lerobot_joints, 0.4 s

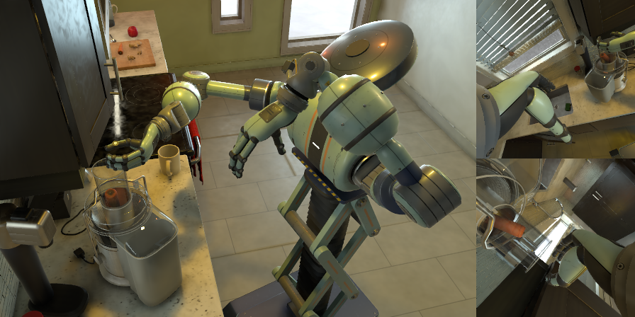R joints 91 46 -74 110 -151 43 145, 689 -137 1314, 98 -20 1, 20 97 -15, 41, tips 15 19 124, 21 75 126, 4 74 125, -13 74 122. L joints 143 42 -86 99 104 -102 58, 431 179 1448, 0 0 -100, -100 0 0, 96, tips 15 12 123, 21 -106 124, 4 -106 125, -13 -107 122. Torso joints 463. Camera 793 770 2025, -36 -68 -64, -89 46 1
{"right_j1.pos": 90.5, "right_j2.pos": 46.3, "right_j3.pos": -74.4, "right_j4.pos": 109.6, "right_j5.pos": -151.3, "right_j6.pos": 42.8, "right_j7.pos": 145.5, "right_grip.pos": 42, "right_thumb_x.pos": 15.0, "right_thumb_y.pos": 18.6, "right_thumb_z.pos": 124.1, "right_index_x.pos": 20.8, "right_index_y.pos": 74.8, "right_index_z.pos": 125.6, "right_middle_x.pos": 4.2, "right_middle_y.pos": 73.6, "right_middle_z.pos": 125.1, "right_ring_x.pos": -12.8, "right_ring_y.pos": 74.1, "right_ring_z.pos": 122.0, "left_j1.pos": 143.2, "left_j2.pos": 42.5, "left_j3.pos": -86.1, "left_j4.pos": 99.0, "left_j5.pos": 103.6, "left_j6.pos": -102.3, "left_j7.pos": 58.3, "left_grip.pos": 100, "left_thumb_x.pos": 15.0, "left_thumb_y.pos": 12.0, "left_thumb_z.pos": 123.1, "left_index_x.pos": 21.1, "left_index_y.pos": -105.6, "left_index_z.pos": 124.2, "left_middle_x.pos": 4.0, "left_middle_y.pos": -106.2, "left_middle_z.pos": 125.3, "left_ring_x.pos": -12.5, "left_ring_y.pos": -106.9, "left_ring_z.pos": 121.5, "t1.pos": 463.4}

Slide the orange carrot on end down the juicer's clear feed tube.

{"right_j1.pos": 90.5, "right_j2.pos": 46.8, "right_j3.pos": -73.4, "right_j4.pos": 112.6, "right_j5.pos": -151.1, "right_j6.pos": 45.5, "right_j7.pos": 146.5, "right_grip.pos": 48, "right_thumb_x.pos": 15.0, "right_thumb_y.pos": 15.9, "right_thumb_z.pos": 124.2, "right_index_x.pos": 20.8, "right_index_y.pos": 77.7, "right_index_z.pos": 125.7, "right_middle_x.pos": 4.2, "right_middle_y.pos": 77.8, "right_middle_z.pos": 125.3, "right_ring_x.pos": -12.8, "right_ring_y.pos": 78.1, "right_ring_z.pos": 122.0, "left_j1.pos": 143.2, "left_j2.pos": 42.5, "left_j3.pos": -86.1, "left_j4.pos": 99.1, "left_j5.pos": 103.6, "left_j6.pos": -102.4, "left_j7.pos": 58.4, "left_grip.pos": 100, "left_thumb_x.pos": 15.0, "left_thumb_y.pos": 12.0, "left_thumb_z.pos": 123.1, "left_index_x.pos": 21.1, "left_index_y.pos": -105.6, "left_index_z.pos": 124.2, "left_middle_x.pos": 4.0, "left_middle_y.pos": -106.2, "left_middle_z.pos": 125.3, "left_ring_x.pos": -12.5, "left_ring_y.pos": -106.9, "left_ring_z.pos": 121.5, "t1.pos": 463.4}
